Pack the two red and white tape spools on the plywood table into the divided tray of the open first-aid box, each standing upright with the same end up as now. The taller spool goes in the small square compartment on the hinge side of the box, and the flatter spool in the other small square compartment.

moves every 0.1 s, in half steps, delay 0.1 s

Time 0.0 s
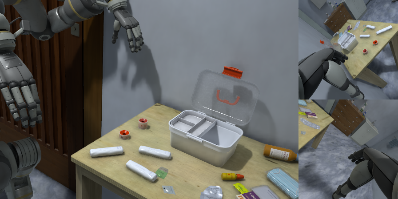C527 R443586404500600500571500430081t513490603i518589604m503590605r489590602l476588586e370548363 L483594533500600500429500570080t513510603i518411604m503411605r489410602l476412586e408594569

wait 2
Li501500500r500509501l500502501
R500500500 L500500500m501500500r500536496l502520506
Li502500500m502500500r502553473l505545497
Lr502543457l506551473
Lr502519463l503531461
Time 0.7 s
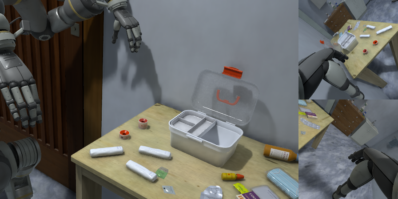C527 R443586404500600500571500430081t513490603i518589604m503590605r489590602l476588586e370548363 L483594533500600500429500570080t513510603i519411604m504411605r489448596l478436591e408594569

Ll501510471
Ll500500487
Li500501501r500500496l501500495
L503504492t500497501i500506501m500504500
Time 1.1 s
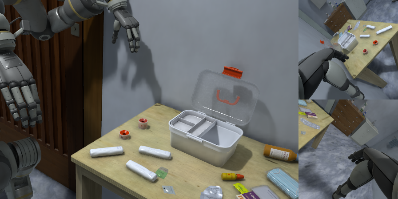C527 R443586404500600500571500430081t513490603i518589604m503590605r489590602l476588586e370548363 L483594533500600500429500570080t513511603i520411604m505411605r491467559l482468553e408594569

L511512478502502499500t500493501i500510501m500507500
L520520458503506497500t500490501i500510500m500510500
L528530437502510495500t500489500i500507499m500511500
L535536426504512494500t500489500i500506499m500511500
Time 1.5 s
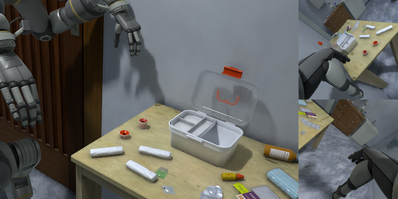C527 R443586404500600500571500430081t513490603i518589604m503590605r489590602l476588586e370548363 L486596528501600501430500571071t513504605i520422606m505418605r491467556l482468550e410595568

L537542420506514493500t500496500i500503500m500505500
L537546420505514491500t500495500i500504500m500504500
L536550423505516491500t500494500i500502500r500499499e541516473
L533556426505516491500t500484499i500507500m500507499r500500498l500499498
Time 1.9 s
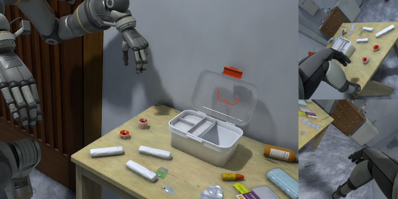C527 R443586404500600500571500430081t513490603i518589604m503590605r489590602l476588586e370548363 L493605511506600505437500578055t513495605i520428605m505427605r491467556l482468550e419597565

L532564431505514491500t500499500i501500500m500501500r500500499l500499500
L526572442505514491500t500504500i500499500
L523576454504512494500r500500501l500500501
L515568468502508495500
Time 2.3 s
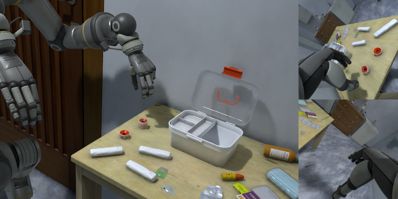C527 R443586404500600500571500430081t513490603i518589604m503590605r489590602l476588586e370548363 L501621496513599508448500585048t513490604i520430605m505430605r492467555l482467550e427601558

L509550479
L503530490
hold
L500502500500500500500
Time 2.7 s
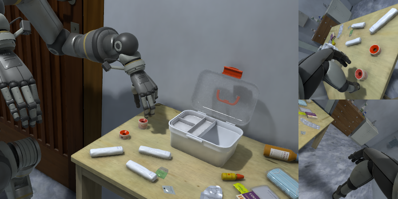C527 R443586404500600500571500430081t513490603i518589604m503590605r489590602l476588586e370548363 L503630492515598509450500587050t513492604i520429605m505429605r492467556l482467550e426603555

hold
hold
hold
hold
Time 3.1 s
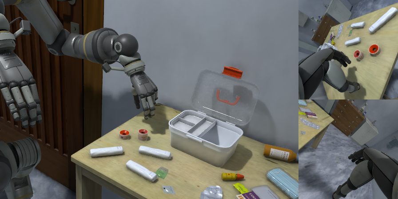C527 R443586404500600500571500430081t513490603i518589604m503590605r489590602l476588586e370548363 L503630492515598509450500587050t513492604i520429605m505429605r492467556l482467550e426603555

L500494485500504500500
L501490465500510500500
L501488444500518500500
L502490435500524500500e544502471
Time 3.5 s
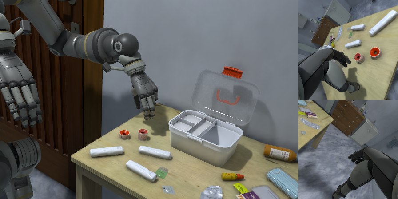C527 R443586404500600500571500430081t513490603i518589604m503590605r489590602l476588586e370548363 L503629487516598508454500589050t513492604i520429605m505429605r492467556l482467550e431603553

L502502445500520500500
L501514465500512500500
L500512483
hold
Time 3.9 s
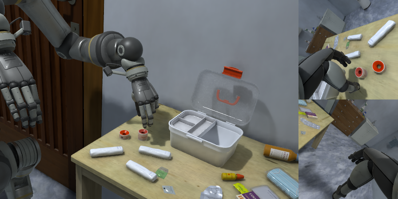C527 R443587404500600500571500430081t513490603i518589604m503590605r489590602l476588586e370548363 L503630477516598506465500594050t513492604i520429605m505429605r492467556l482467550e435603549

L500502500
hold
hold
hold
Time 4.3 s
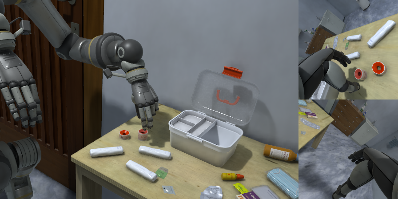C527 R443586404500600500571500430081t513490603i518589604m503590605r489590602l476588586e370548363 L503630476516598506466500594050t513492604i520429605m505429605r492467556l482467550e435604549

L499514498t500498500
L499528498t500493500i500502500m500503500r500500499l500500499
L499534498t500498500i500501500m500501500r500499500l501500500
L500532500t500497500i500504500m500504500
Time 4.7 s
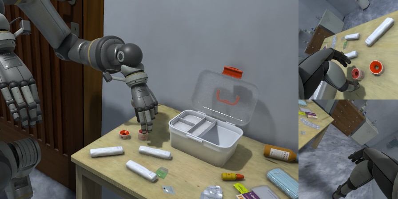C527 R443586404500600500571500430081t513490603i518589604m503590605r489590602l476588586e370548363 L503635476516598506466500594045t513488605i520430605m505431605r492466555l482467550e434604548

L500526500t500496500i500505500m500505500
L500518500i500505500m500505500
L500510500t500496500i500505500m500505500
Lt500496500i500505500m500505500
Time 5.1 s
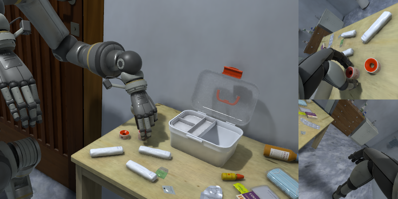C527 R443586404500600500571500430081t513490603i518589604m503590605r489590602l476588586e370548363 L503639476516598506466500594037t513485605i520435605m505436605r492466556l483467550e433605548

Lt500496500i500505500m500505500
Lt500496500i500505500m500505500
Lt500496500i500505500m500505500
Lt500496500i500506500m500505500
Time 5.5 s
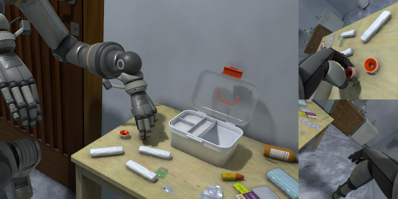C527 R443586404500600500571500430081t513490603i518589604m503590605r489590602l476588586e370548363 L503639476516598506466500594026t513481605i520442606m505442605r492466556l483467550e433605548

Lt500498500i500506500m500503500
Lt499500500i500504500m500500499
L500498500t500493499i500502499m500503499r500500499
L502484499t501487497i499503498m500505498r500500498l500500498
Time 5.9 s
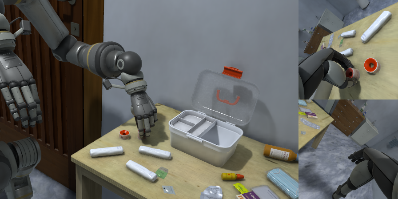C527 R443586404500600500571500430081t513490603i518589604m503590605r489590602l476588586e370548363 L503639476516598506466500594024t512481605i520446606m505444605r492466556l483467550e433605548

L504464500
L512438502500502500500t501490497i499504499r500500498l500500498
L521420504i500505499r500500498l500500498e539480501
L542414507500504500500m500506498r500500498e553474498
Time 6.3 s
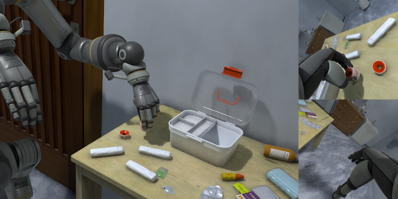C527 R443586404500600500571500430081t513490603i518589604m503590605r489590602l476588586e370548363 L505627476517598506466500594021t513479604i520445605m505444605r492466553l482467548e438602549

L560422510500506500500t501490498r500500498l500500498e564466494
L579440514500508500500t501489498r500500498
L590460515500508500500r500500498l500499498
L595484516500506500500t502488497i499505499r500500498
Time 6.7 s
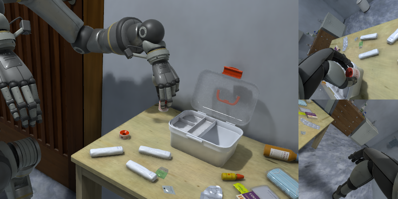C527 R443586404500600500571500430081t513490603i518589604m503590605r489590602l476588586e370548364 L519614478517598505471500596021t513479604i520445605m505444605r492466551l482467546e449596547

L593502516500504500500t502487496i499506498m499507497r500500498l500499498
L572514514r500499498
L547516509500502500500l500499498
L523512504t501487497m500507498
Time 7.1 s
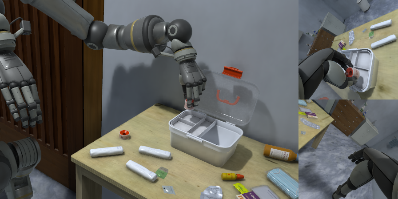C527 R443587404500600500571500430081t513490603i518589604m503590605r489590602l476588586e370548364 L536615481516599505474500596021t514478604i520446605m505444605r492466548l482465544e460590542

hold
Lr500499499
hold
L500502500
L502514499
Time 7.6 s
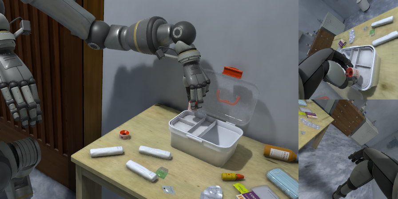C527 R443586404500600500571500430081t513490603i518589604m503590605r489590602l476588586e370548364 L538616482517599505474500597021t514479604i520446605m505444605r492465547l482465542e462589540

L501528497
L501532497
L501528497
L500520500
